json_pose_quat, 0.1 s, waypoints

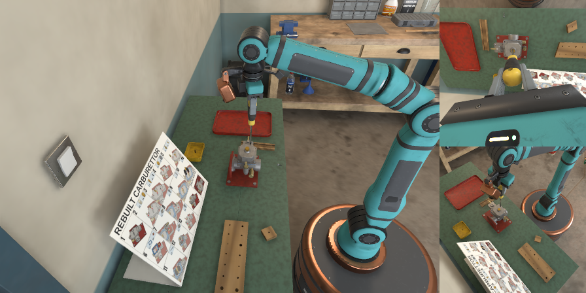R 578 92 345, 1 -7 -100, -50 86 -7, 31. Camera 338 846 871, 33 -67 -66, -91 -41 -4
{"arm": {"position": [0.578, 0.092, 0.345], "rotation": [0.002, 0.260, -0.965, 0.037], "gripper": 0.031}}

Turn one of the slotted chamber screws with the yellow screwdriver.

{"arm": {"position": [0.614, 0.080, 0.335], "rotation": [0.004, 0.315, -0.947, 0.059], "gripper": 0.022}}
